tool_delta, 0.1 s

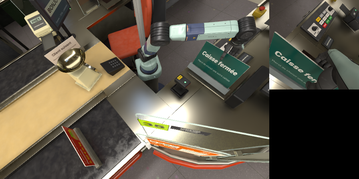R 427 753 556, -30 92 -25, 68 39 61, 39, tips 15 19 125, 21 73 125, 4 73 125, -12 74 122, -28 74 109. Camera 949, -15 89 44, 99 16 0

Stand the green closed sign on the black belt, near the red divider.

R500500501500500497481t500510500i500489500m500488500r500487500l500488500
